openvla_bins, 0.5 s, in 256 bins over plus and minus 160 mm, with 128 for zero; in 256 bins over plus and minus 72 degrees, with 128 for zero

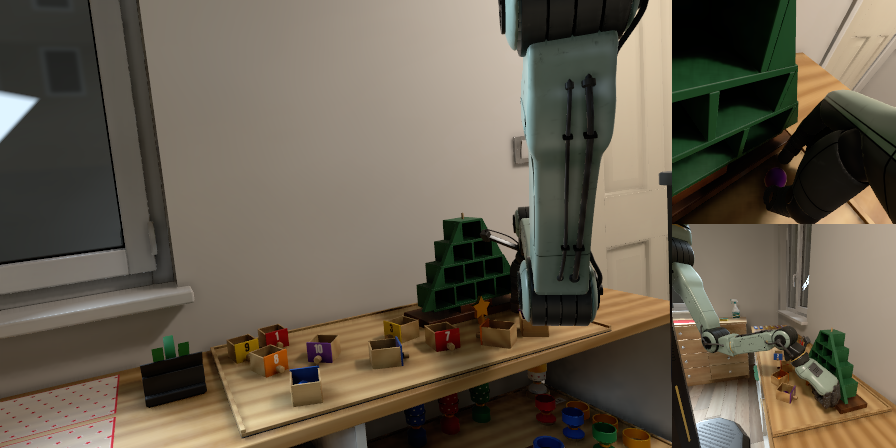R 454 194 1163, -11 96 26, 61 -15 78, 16, tips 19 32 148, 20 82 150, 8 52 89, -13 48 80. Base. Camera 391, -10 -99 -10

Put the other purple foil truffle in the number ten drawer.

128 128 128 128 128 128 13 128 132 128 129 122 128 128 128 128 128 128 128 128 128 128
